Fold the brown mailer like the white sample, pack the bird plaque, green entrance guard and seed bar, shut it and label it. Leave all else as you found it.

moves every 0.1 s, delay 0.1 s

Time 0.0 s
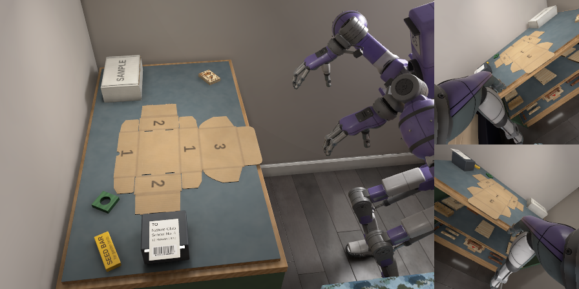C543 R587692531500600500400500494096t515488623i521606624m504606625r487607622e633673599 L593682443500600500600500506096t515512623i521394624m504394625r487393622e640665379

hold
B503499500
B512495501
B524490503
B536485505
B546481506
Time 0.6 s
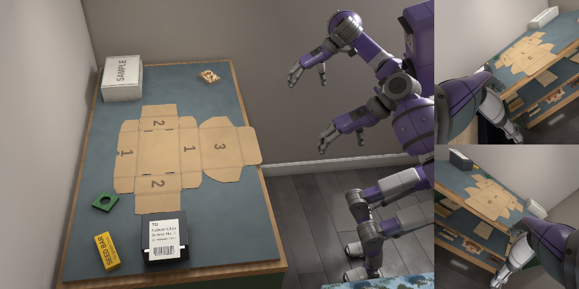C543 R581691533500600500400499493096t515488623i521606624m504606625r487607622e628673601 L587682445500600500600500507096t515512623i521394624m504394625r487393622e635665381

B552478506
B557476507
B559475507
B558476507
B555478507
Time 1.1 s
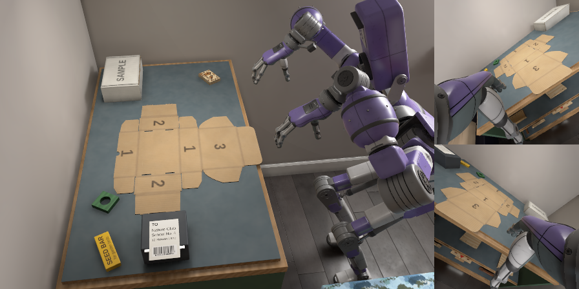C543 R548692540500600500400500491096t515488623i521606624m504606625r487607622e596673609 L557683453500600500600500509096t515512623i521394624m504394625r487393622e609665389

B549480506
B540483505
B529488503
B518493502
hold
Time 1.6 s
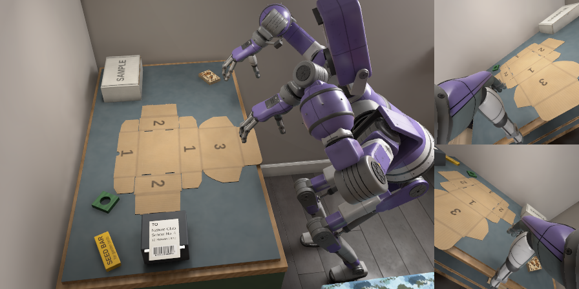C543 R524692545500600500401500489096t515488623i521606624m504606625r487607622e569673615 L535683458500600500599500511096t515512623i521394624m504394625r487393622e586665395

hold
hold
hold
hold
hold
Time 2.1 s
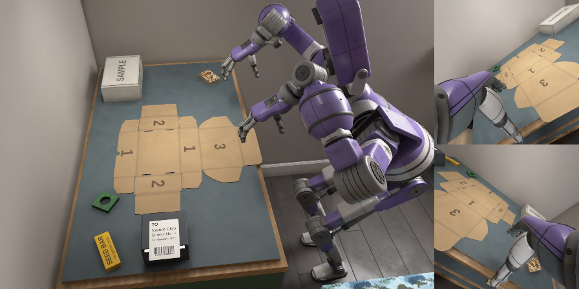C543 R524692545500600500401500489096t515488623i521606624m504606625r487607622e567673615 L535682457500600500599500511096t515512623i521394624m504394625r487393622e584665396

hold
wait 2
R501502499499500499500
R504505497497499497500
R507508495495499494500
R510511493494498491500
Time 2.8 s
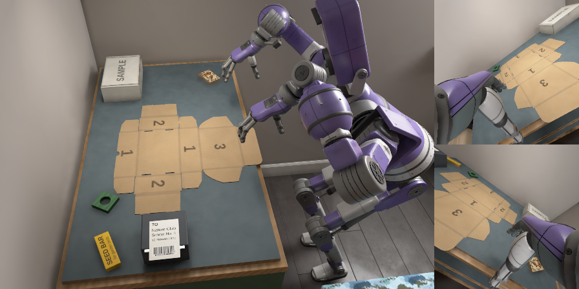C543 R525693544503600497401503488096t515488623i521606624m504606625r487607622e567674616 L535682457500600500599500511096t515512623i521394624m504394625r487393622e584665396

R513513491492498489500
R517515489490499487500
R520515487488499485500e507507507
R523514486486499482500e509507508
R527512484483500479500e510510509
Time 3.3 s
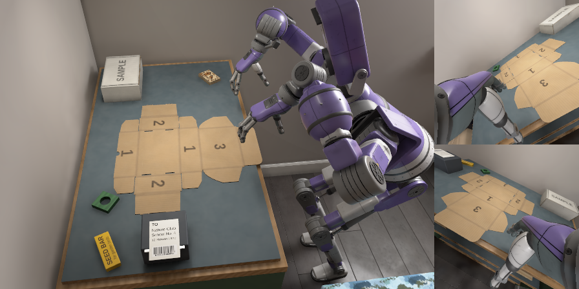C543 R535700538526594480404523483096t515488623i521606624m504606625r487607622e569678618 L535682457500600500599500511096t515512623i521394624m504394625r487393622e584665396

R530509482481502477500e511512510
R531504482480504474500
R531498482479505472500
R529492482477507469500
R525485483476510466500
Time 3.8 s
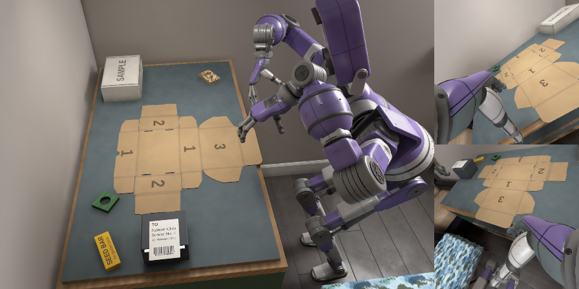C543 R553701526561559447422557473096t515488623i521606624m504606625r487607622e574684622 L535682457500600500599500511096t515512623i521394624m504394625r487393622e584665396

R519478485476512464500
R512472487476515461500
R502469492476517459500
R490468497476519456500
R477471503477521454500
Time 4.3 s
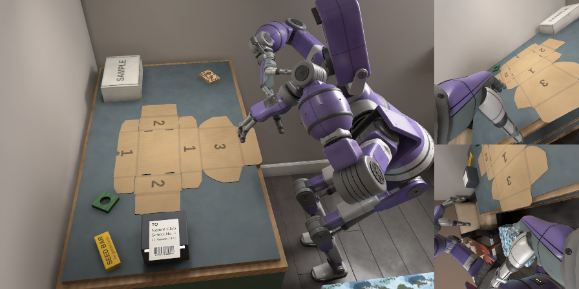C543 R559684519557481420465582455096t515488623i521606624m504606625r487607622e583690627 L535682457500600500599500511096t515512623i521394624m504394625r487393622e584665396

R465475509478523452500
R451478515478526447500
R438481518478528444500
R432482519479527444500
R435483517479523447500
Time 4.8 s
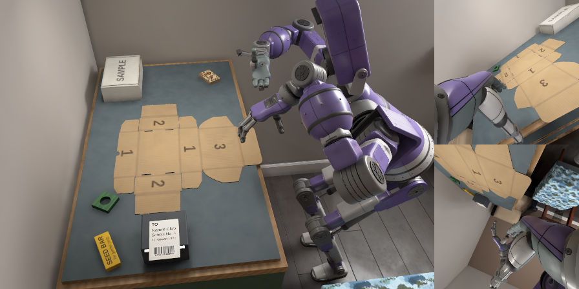C543 R530670526471432433513567426096t515488623i521606624m504606625r487607622e593692630 L535682457500600500599500511096t515512623i521394624m504394625r487393622e584665396

R442483515477520450500
R449487515475518452500
R458492515473516452500
R467499513472515453500
R474504512471515453500
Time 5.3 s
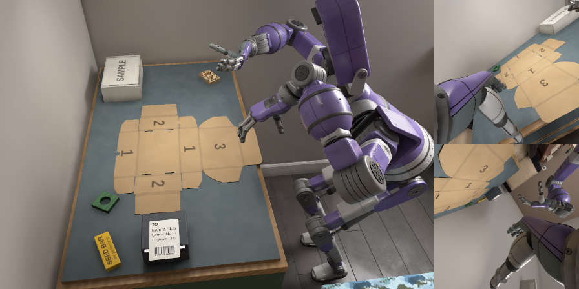C543 R500666537405475480519506402096t515488623i521606624m504606625r487607622e585692628 L535682457500600500599500511096t515512623i521394624m504394625r487393622e584665396

R483509510471514456500
R490512509472514457500
R495515508474515459500
R499515509477516462500e482500490
R502514510481517466500
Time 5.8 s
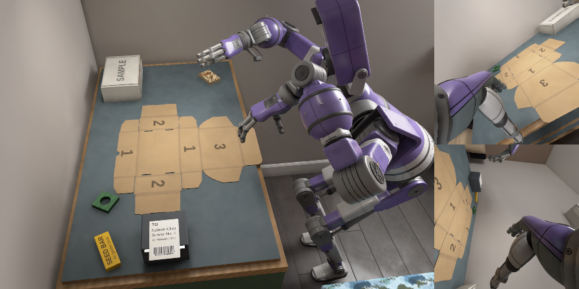C543 R493675543413549500476456413096t515488623i521606624m504606625r487607622e575691623 L535682457500600500599500511096t515512623i521394624m504394625r487393622e584665396

R504513511484518469500
R507510511486519471500
R509509510488518473500
R511507509491517476500e487497492
R513506509492516479500e488497491
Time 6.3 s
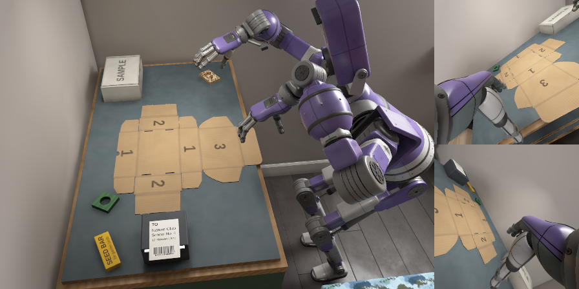C543 R498683548452588503427463442096t515488623i521606624m504606625r487607622e567689619 L535682457500600500599500511096t515512623i521394624m504394625r487393622e584665396

R514505508494515481500e489496491
R514503507495514483500
R514502506496513484500
R513501506497511486500
R512500505498510488500e493497494
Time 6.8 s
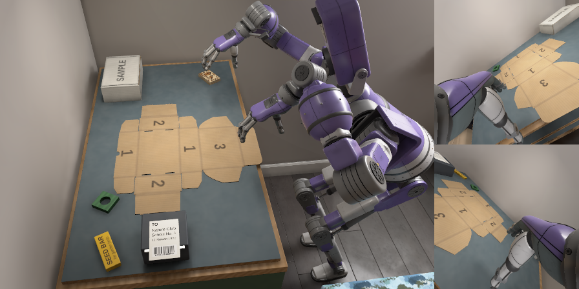C543 R507685552484599501406485468096t515488623i521606624m504606625r487607622e562687615 L535682457500600500599500511096t515512623i521394624m504394625r487393622e584665396

R510500505499509491500e493499494
R508500504500507493500
R506499502500505495500
R505499502500503496500
hold
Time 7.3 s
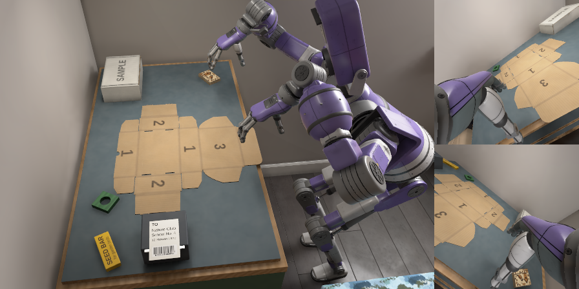C543 R512685554499600500402499481096t515488623i521606624m504606625r487607622e559685612 L535682457500600500599500511096t515512623i521394624m504394625r487393622e584665396

hold
R500500500500500500500
Lt500501499i500498499
Lt500508497i500491496m500495498r500498499
Lt499515492i500485492m500486492r500491495
Lt501520487i500480486m500484489r500485490
Lt501516487i500482486m500485489r500483488
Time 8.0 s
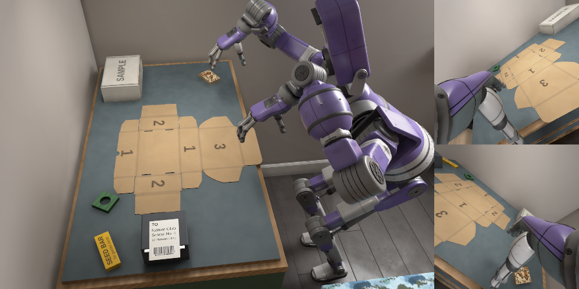C543 R513685554500600500402500481096t515488623i521606624m504606625r487607622e559685612 L535682457500600500599500511096t515520620i521388622m504388622r487390620e584665396

Lt499509491m500491492r500489492
Lt499504496i500495495m500493494r500492494
Lt500501498r500495495
Lt500499500i500502501m500499500r500499499
L493501499499500500500t500498501i500503502m500501501
